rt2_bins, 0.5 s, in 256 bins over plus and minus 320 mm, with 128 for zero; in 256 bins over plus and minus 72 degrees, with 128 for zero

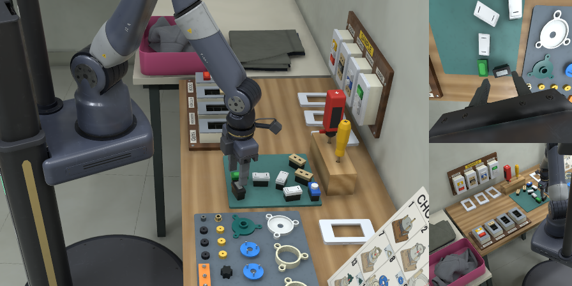R 297 -302 78, 0 2 -100, -9 -100 -2, 51. Base. Camera -271 -1237 943, 38 72 -58, 89 -46 2

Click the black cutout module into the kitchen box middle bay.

0 127 127 122 127 128 128 138 128 128 128
